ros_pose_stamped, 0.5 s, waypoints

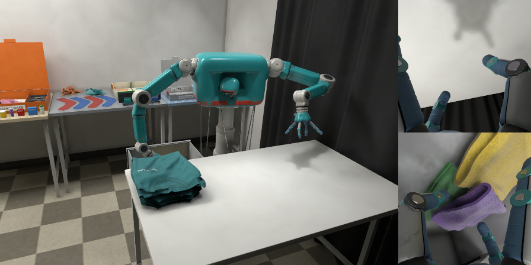R 159 -417 690, -11 61 -79, -18 77 62, 60, tips 0 -37 123, 91 0 113, 0 37 123, -93 0 111. L 394 340 994, 30 6 -95, -64 75 -15, 69, tips 0 41 123, 96 0 108, 0 -41 123, -97 0 108. Base. Camera 1773 -472 1615, -91 15 -39, 15 99 3
right_pose: {position: {x: 0.1593, y: -0.4169, z: 0.6898}, orientation: {x: 0.103, y: -0.940, z: -0.325, w: 0.023}}
right_gripper: {position: 0.0601}
right_thumb: {thumb_x: 0.0000, thumb_y: -0.0368, thumb_z: 0.1233}
right_index: {index_x: 0.0905, index_y: 0.0000, index_z: 0.1134}
right_middle: {middle_x: 0.0000, middle_y: 0.0367, middle_z: 0.1229}
right_ring: {ring_x: -0.0933, ring_y: 0.0000, ring_z: 0.1111}
left_pose: {position: {x: 0.3939, y: 0.3404, z: 0.9938}, orientation: {x: -0.352, y: 0.923, z: -0.025, w: 0.152}}
left_gripper: {position: 0.0687}
left_thumb: {thumb_x: 0.0000, thumb_y: 0.0410, thumb_z: 0.1234}
left_index: {index_x: 0.0961, index_y: 0.0000, index_z: 0.1084}
left_middle: {middle_x: 0.0000, middle_y: -0.0412, middle_z: 0.1233}
left_ring: {ring_x: -0.0968, ring_y: 0.0000, ring_z: 0.1081}
base: {forward: 0.0000, left: 0.0000, turn_left: 0.000}

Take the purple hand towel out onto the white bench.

right_pose: {position: {x: 0.1603, y: -0.4108, z: 0.6835}, orientation: {x: 0.103, y: -0.938, z: -0.329, w: 0.034}}
right_gripper: {position: 0.0604}
right_thumb: {thumb_x: 0.0000, thumb_y: -0.0372, thumb_z: 0.1232}
right_index: {index_x: 0.0952, index_y: 0.0000, index_z: 0.1092}
right_middle: {middle_x: 0.0000, middle_y: 0.0370, middle_z: 0.1227}
right_ring: {ring_x: -0.0959, ring_y: 0.0000, ring_z: 0.1091}
left_pose: {position: {x: 0.3936, y: 0.3403, z: 0.9939}, orientation: {x: -0.352, y: 0.924, z: -0.025, w: 0.151}}
left_gripper: {position: 0.0693}
left_thumb: {thumb_x: 0.0000, thumb_y: 0.0412, thumb_z: 0.1234}
left_index: {index_x: 0.0962, index_y: 0.0000, index_z: 0.1083}
left_middle: {middle_x: 0.0000, middle_y: -0.0415, middle_z: 0.1234}
left_ring: {ring_x: -0.0962, ring_y: 0.0000, ring_z: 0.1083}
base: {forward: -0.0009, left: 0.0000, turn_left: 0.000}
